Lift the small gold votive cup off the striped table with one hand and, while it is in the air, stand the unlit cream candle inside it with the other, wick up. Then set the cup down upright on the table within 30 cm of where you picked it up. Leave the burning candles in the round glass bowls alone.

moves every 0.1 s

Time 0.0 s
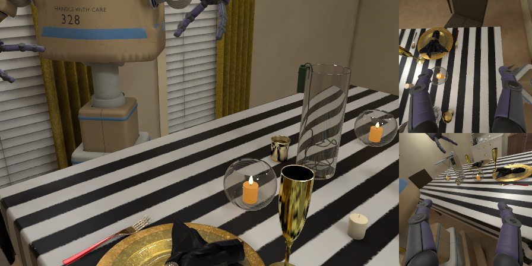C523 R379558509595527482473537411126t500426646i500574647e290557567 L500535493459577451429506570126t500575646i500426647e545475583

R500499501 L500499501t500499500i500501500
L501499501501495503500t500488500i500512500
L502501500503488507500
L505503499507477514500t500489500i500511500
L509505498510467520500t500493500i500511500
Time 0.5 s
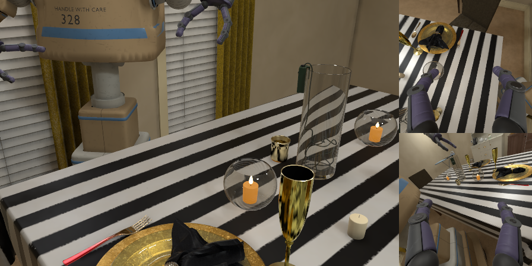C523 R379558509595527482473537411126t500426646i500574647e290557567 L502536492460575447414490551106t500562646i500439647e546477584

L511506497511461525500t500494500i500511500
L511507497511458528500t500495500i500511500
L511507496511457530500t500494500i500511500
L512507495511457532500t500493500i500510500
L513506493510457533500t500493500i500504500
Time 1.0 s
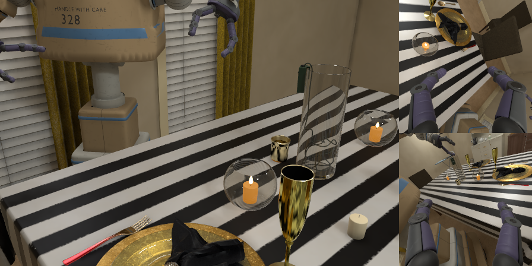C523 R379558509595527482473537411126t500426646i500574647e290557567 L509540489467567434424440476080t500552646i500455647e549484588

L513506492509457534500t500492500i500504500
L513505490508459534500t500492500
L515505488507459536500t500502500i500505500
L515505487506459536500t500497500i500514499
L516505485506459537500t500499500i500501500
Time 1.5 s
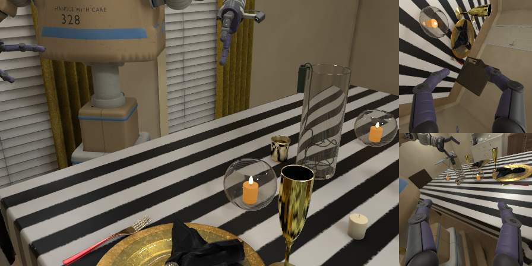C523 R379558509595527482473537411126t500426646i500574647e290557567 L517543482481561423507422437066t500546647i500463647e551489587

L516505483504460537500t500496500
L517504481503460538500
L518503480502461537500t500498500
L519503478501461538500
L520503475499460539500
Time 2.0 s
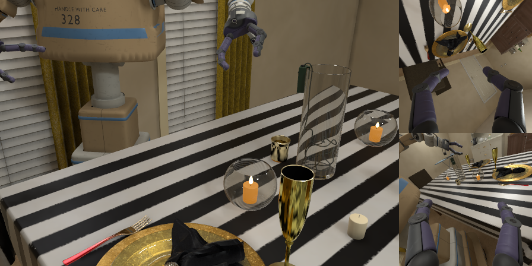C523 R379558509595527482473537411126t500426646i500574647e290557567 L527546470497557418587461470067t500543647i500459647e554496578

L520502472498460539500
L521501469497461539500
L522500467496462538500
L523500467495462538500
L523500467494461538500
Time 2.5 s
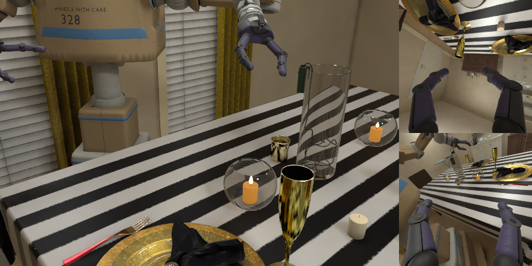C523 R379558508595527482473537411126t500426646i500574647e290557567 L540547453515557419588530537067t500542647i500459647e554516559

L523499469492461537500
L522498470491461537500
L523496472489460537500
L523496474487461536500
L523496477485461535500
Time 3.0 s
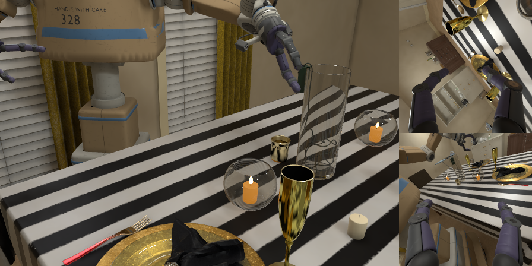C523 R379558508595527482473537411126t500426646i500574647e290557567 L553548437531559425510576564067t500542647i500459647e543528540

L523495480484461534500
L523494482483461534500
L524493483482460534500
L523492485480460533500
L523492488479459533500
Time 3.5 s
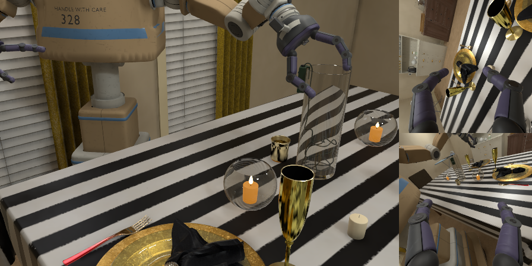C523 R379558508595527482473537411126t500426646i500574647e290557567 L565546428544561434429569517067t500542647i500459647e534530528

L524491491478460531500
L524491493477461530500
L524490495476460529500
L522490496476462526500
L519490498480468521500
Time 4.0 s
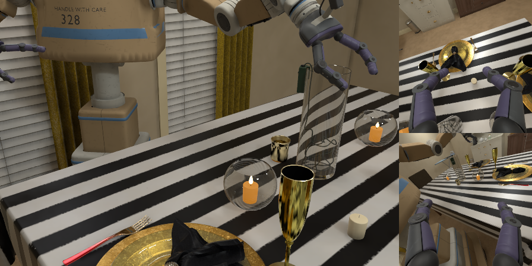C523 R379558508595527482473537411126t500426646i500574647e290557567 L577544424552563443419516444067t500542647i500459647e526525519

L514492500485476514500
L508493501490485508500
L504495502495493503500
L501496502
L500497502499499500500
